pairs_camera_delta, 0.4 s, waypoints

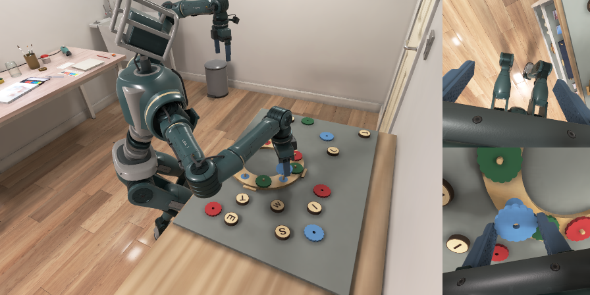R 219 67 985, 21 76 62, -11 -61 78, 56. L 7 -429 1303, 7 78 62, 40 54 -74, 110. Base. Camera 760, -7 -78 -62

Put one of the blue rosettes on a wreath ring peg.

R: position x=+2 y=+23 z=+17 rotation rx=+0.0 ry=+0.0 rz=+0.0 grip=-4 | base forward=+0 left=+0 turn_left=+0.0
